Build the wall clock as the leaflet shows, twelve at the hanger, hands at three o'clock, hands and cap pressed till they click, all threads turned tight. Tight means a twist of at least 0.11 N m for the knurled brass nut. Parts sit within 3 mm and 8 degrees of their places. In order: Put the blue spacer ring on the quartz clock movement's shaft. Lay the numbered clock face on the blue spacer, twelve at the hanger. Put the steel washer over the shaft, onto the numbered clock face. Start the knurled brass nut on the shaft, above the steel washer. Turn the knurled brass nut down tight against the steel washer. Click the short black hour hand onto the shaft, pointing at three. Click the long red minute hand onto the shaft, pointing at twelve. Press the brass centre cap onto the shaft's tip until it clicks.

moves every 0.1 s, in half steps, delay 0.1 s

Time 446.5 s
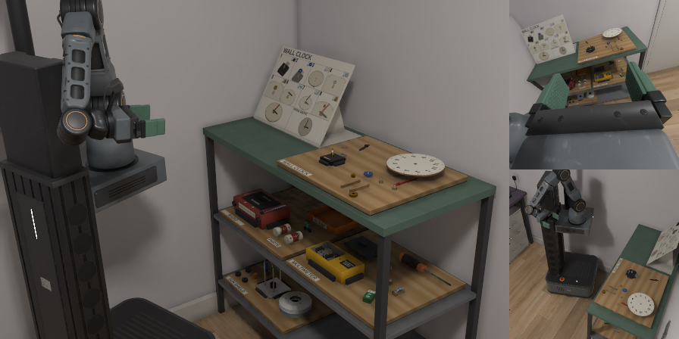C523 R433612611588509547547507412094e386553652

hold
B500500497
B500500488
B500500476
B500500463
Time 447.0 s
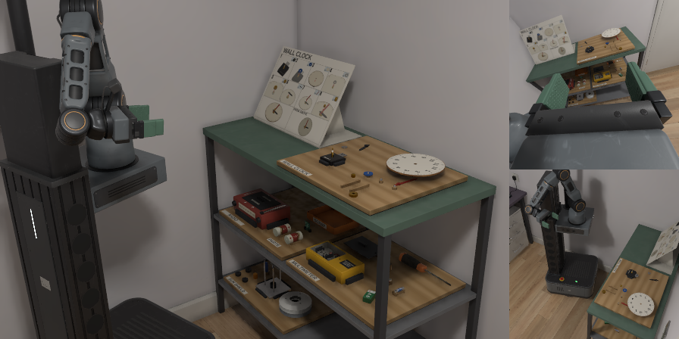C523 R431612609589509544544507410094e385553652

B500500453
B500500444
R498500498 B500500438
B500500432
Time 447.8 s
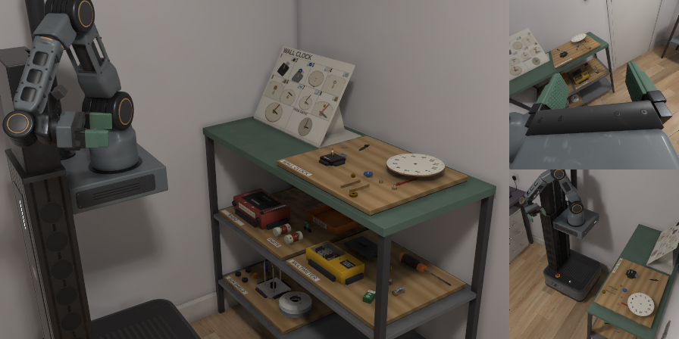C523 R405612593599509510509507401094e379553649

B500500427
B500500432
B500500438
B500500445
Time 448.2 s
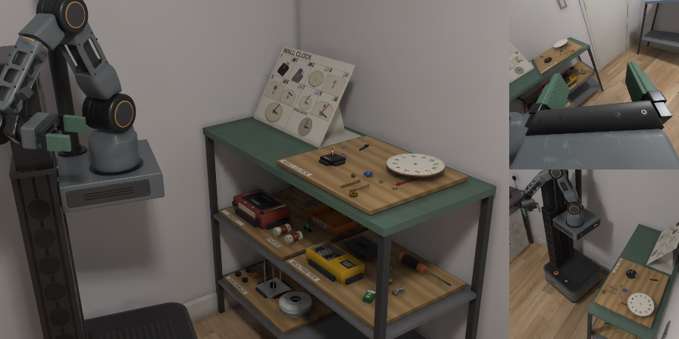C523 R388612588599509488488507401094e374553648

B500500455
R502500500 B500500467
B500500479
B500500490
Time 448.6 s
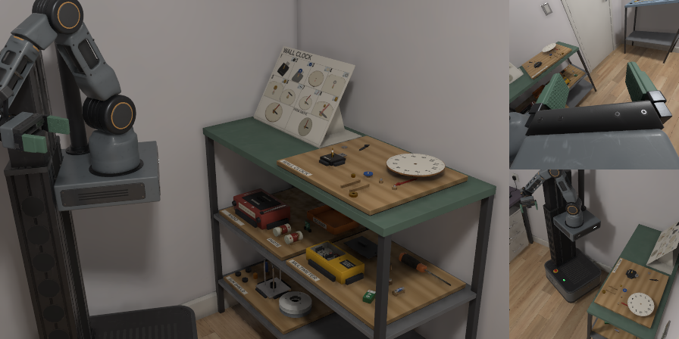C523 R378612587597509476475507403094e371553649

R502500500 B504500493
B513500483
B525499467
R502500502 B535498451
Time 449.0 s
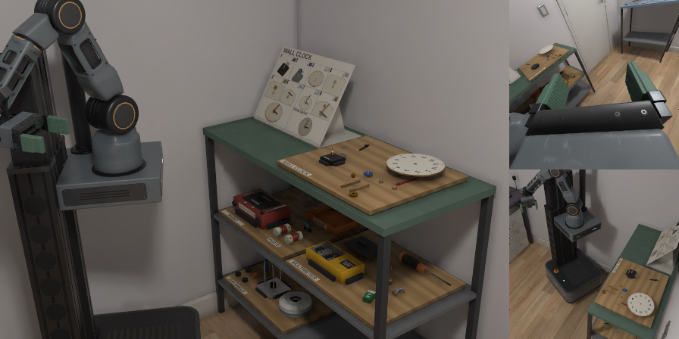C523 R378612588595509472471507405094e373553649

B543498442
B548497436
B552497431
B552497430
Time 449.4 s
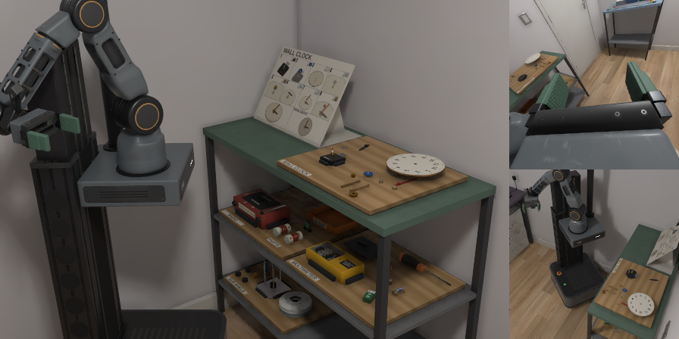C523 R382612590589509454454507412094e387553651

B549497436
B543497442
B535498454
B524499470
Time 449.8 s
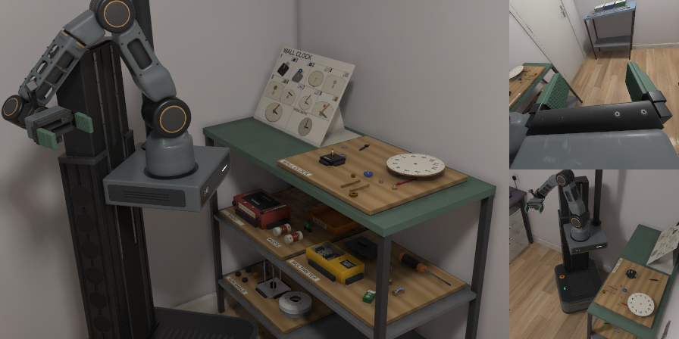C523 R388612591578509438437506422094e405553650

B514499485
R500500500
hold
hold
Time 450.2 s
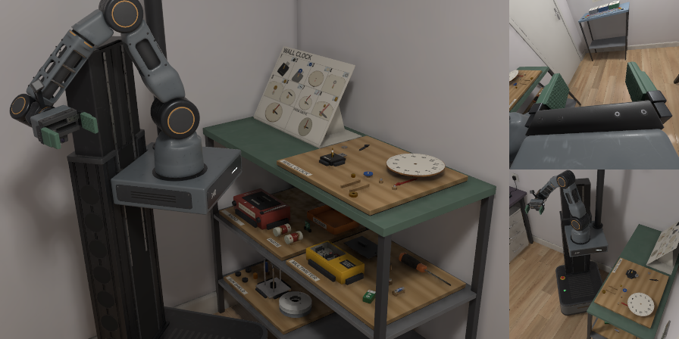C523 R389612590576509435435507425094e411553648

hold
hold
hold
R517506487502494500500 B500500500
R538514469506486500460
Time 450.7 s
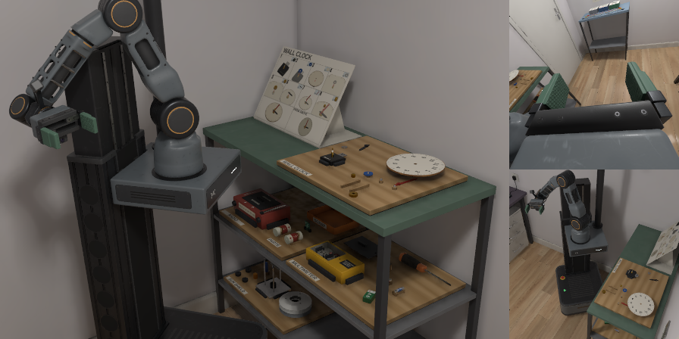C523 R389612590576509435435507425094e411553648

R561524450510476499460
R578530438512470501460
R592534435514468503460
R602536439516468505460
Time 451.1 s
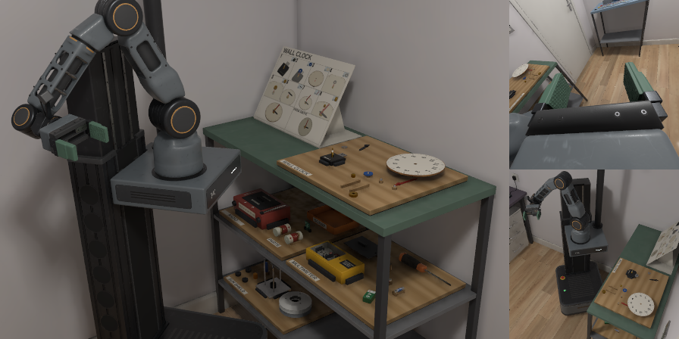C523 R402617580585513449448512416084e411555642

R608536444517470509465
R611534452515470511500
R615534460513470513500
R618534466513472515500
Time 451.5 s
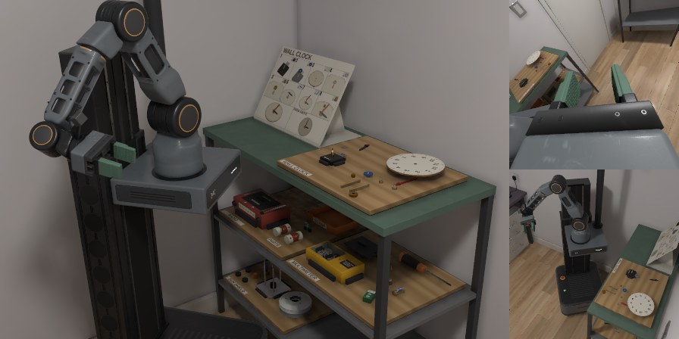C523 R425625568594522473468520407048e416557631

R621534476511476517500
R619532484509478517500
R622532494509476519500
R620530500507478520500
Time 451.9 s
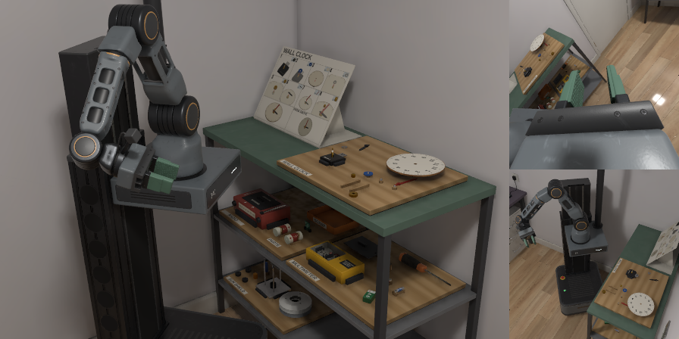C523 R451632562593535494484526405040e425558623

R621528508505480520500
R621528514504480522500
R620526522502482522500
R618524530499484520500
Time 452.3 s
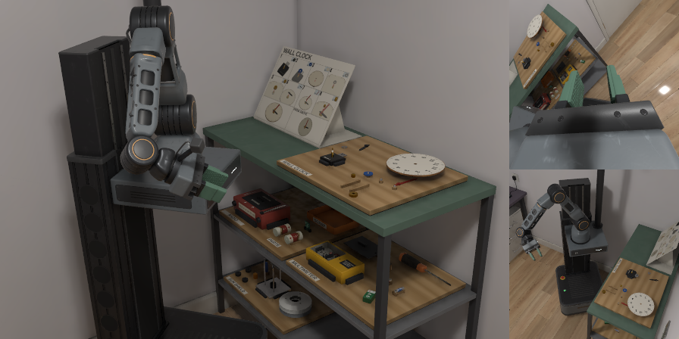C523 R481640563585551513497529404040e440559620

R617522538497484518500
R615522542495484518500
R614522550493484517500
R610520556491486515500
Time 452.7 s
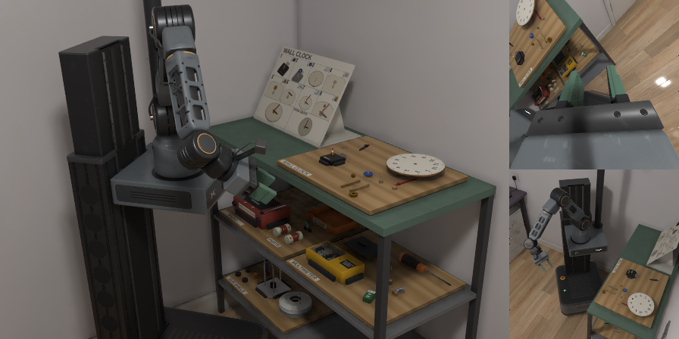C523 R503644570576562522504528404040e449559621

R605518563491488515500
R601516569491488513500
R600514577491486511500
R594512580489488509500
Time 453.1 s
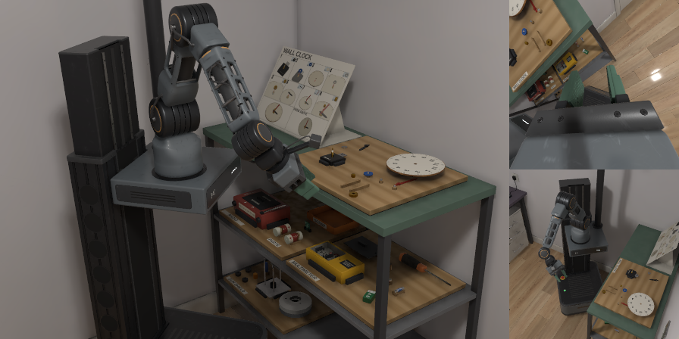C523 R527649583566571525512523403040e460559626

R588510586488488507500
R585510592488488507500
R579510597488488505500
R577508603488488501500
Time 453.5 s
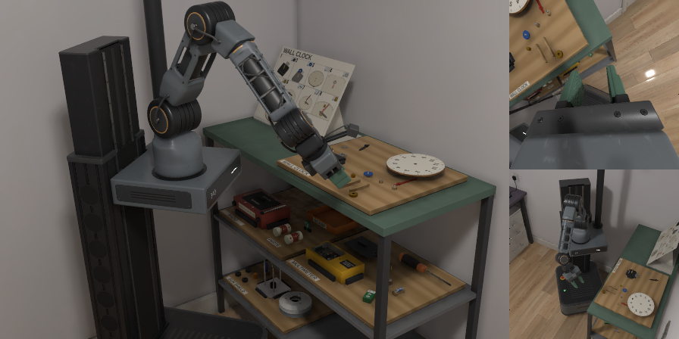C523 R547652602558577525520516403040e469560633

R569506603490488501500
R562504608492488499500
R556504612492486497500
R550504613492486497500
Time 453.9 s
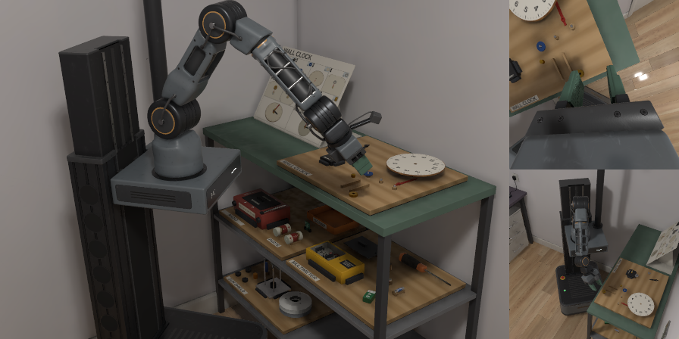C523 R563653625555580524529508405040e476561642

R544502617492486497500
R538502620494486496500
R533508622496484496500
R526516612496486496500
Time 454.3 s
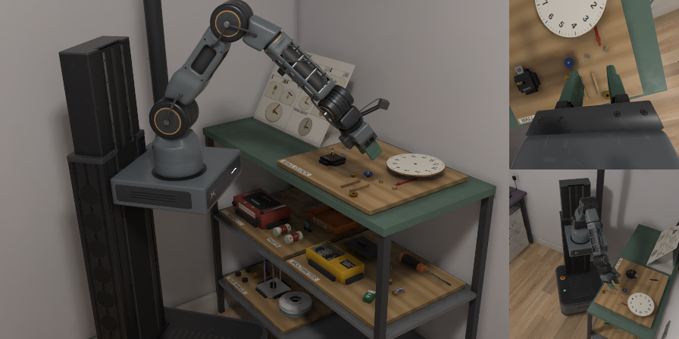C523 R574654650554580525539502408040e482562652

R518536587496490500500
R510554555498494506500
R506552526
R503540508
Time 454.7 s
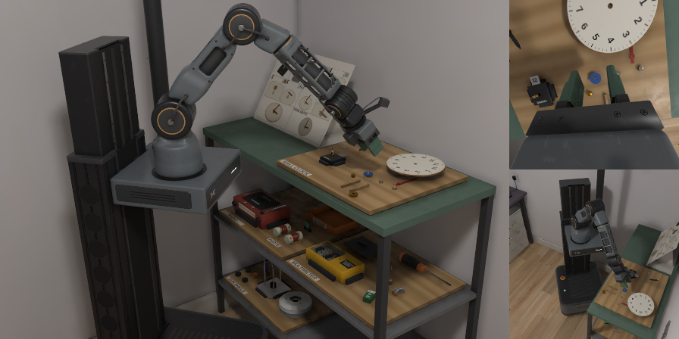C523 R578662670551582526547499411040e488566659

R500520500
hold
hold
hold
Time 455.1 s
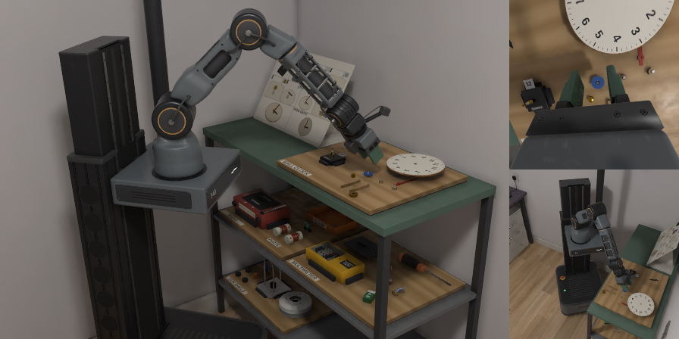C523 R579667671551582527547500412040e491569660

hold
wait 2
R498514498
R498528498
R500536498
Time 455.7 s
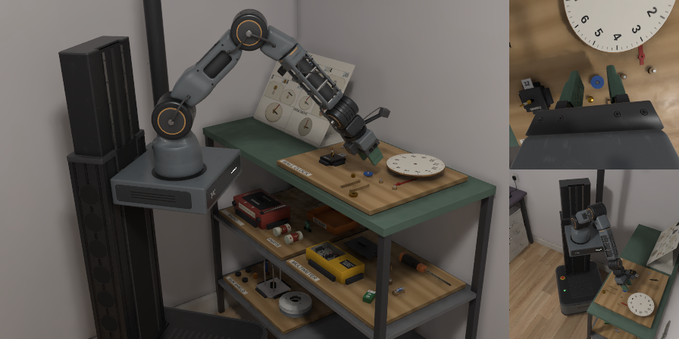C523 R578669671551582527547500412040e492569659

R500536498
R498532498
R498526500
R498514500
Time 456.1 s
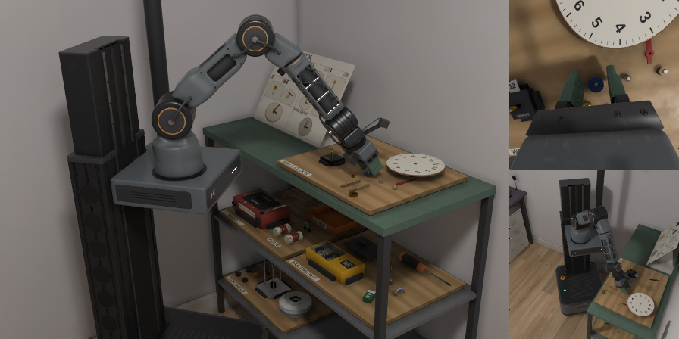C523 R578677670551582527547500412040e496574659

R500504500
hold
R500500500500498500460
hold
hold
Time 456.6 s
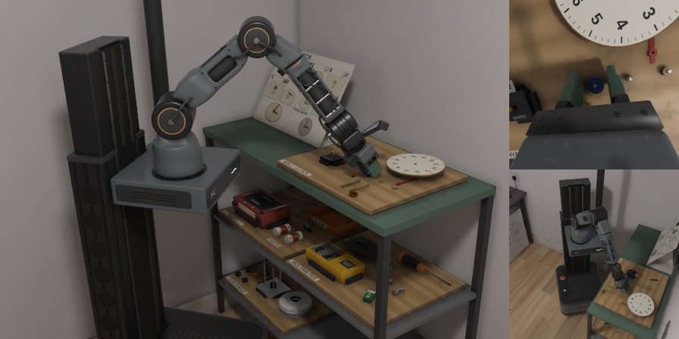C523 R578678671551582527547500412040e496574659

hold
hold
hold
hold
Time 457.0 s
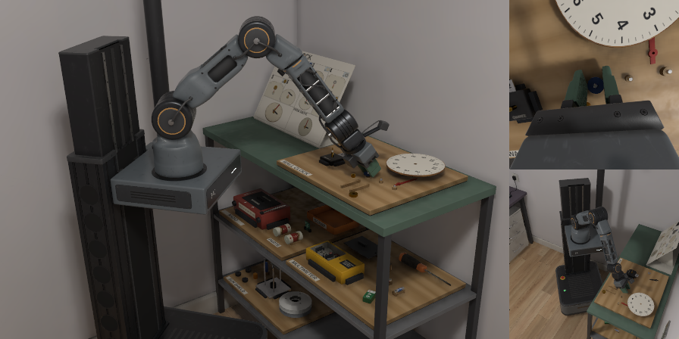C523 R578678670551582527548500412027e496574659

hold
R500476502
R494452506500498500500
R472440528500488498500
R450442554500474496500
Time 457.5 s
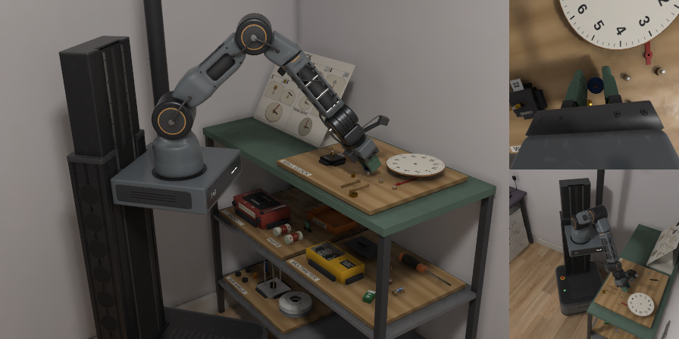C523 R578673671551582528548500412027e493571659

R429456577498462496500
R418476588500458500500
R424494584500460504500
R435506571500466504500
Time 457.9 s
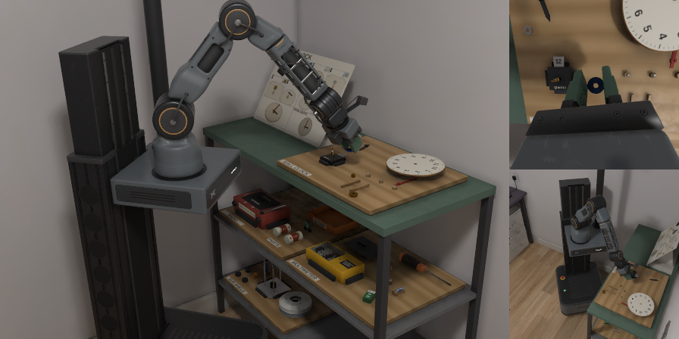C523 R564663686544581539568498427027e483562664

R453514547500478504500
R472516528500490504500
R487512513
hold
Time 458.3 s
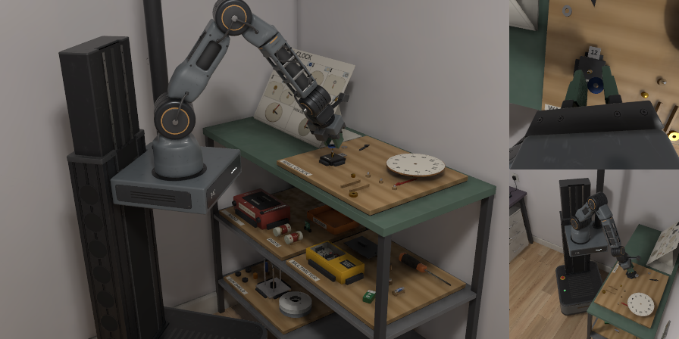C523 R553665698535582546580500440027e480561667

hold
hold
hold
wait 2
R505500512
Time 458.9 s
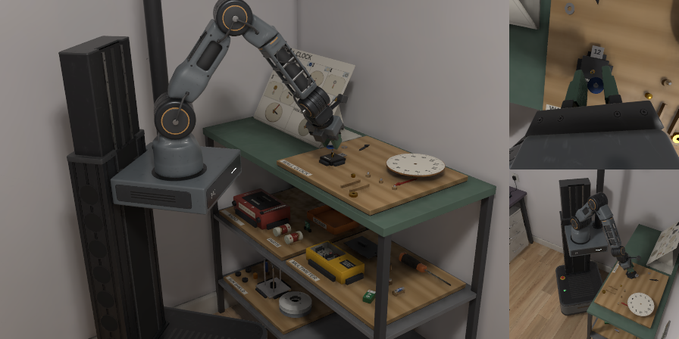C523 R553666698534582546580500440027e481561668

R510502523
R510508523
R507514518
R505518510
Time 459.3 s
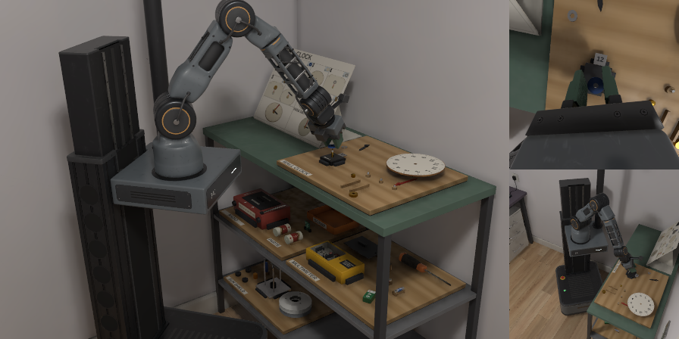C523 R554667702534582546580500440027e482562669

R502524504
R500522500
R500516500
hold
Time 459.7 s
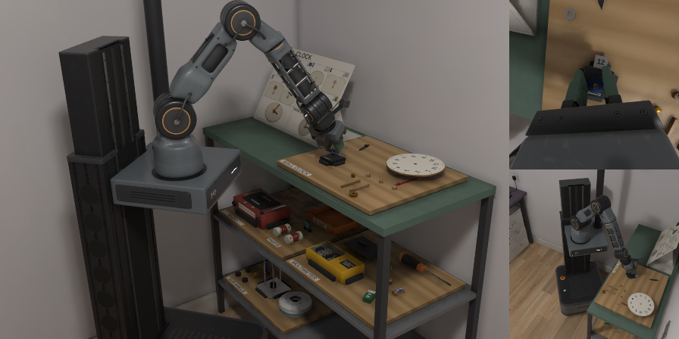C523 R555672703534582546580500440027e485565670

R500504500
hold
hold
R500502500
R498498500
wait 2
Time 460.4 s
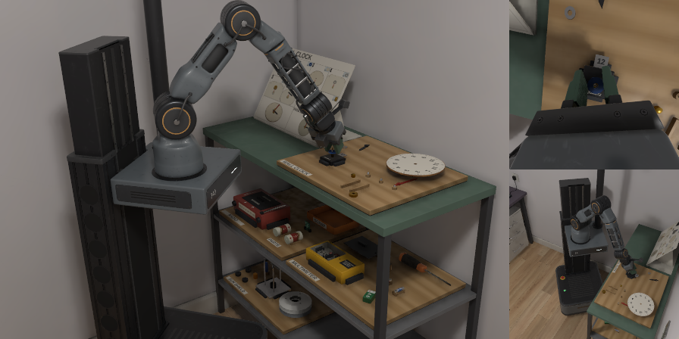C523 R555672703534582546580500440027e485565671

R500502500
R500506500
hold
hold
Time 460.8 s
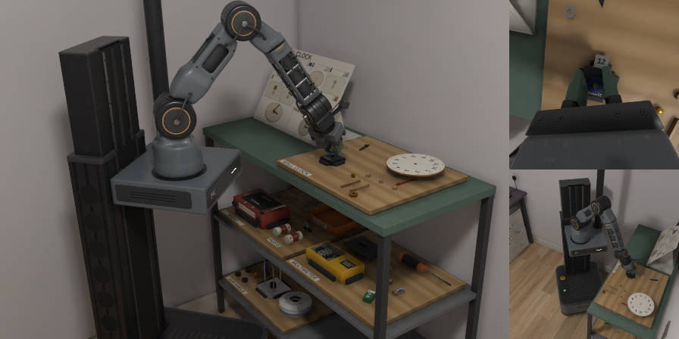C523 R555672703534582546580500440027e486565671

hold
R500504500
R502510500
R502512500
R500510500
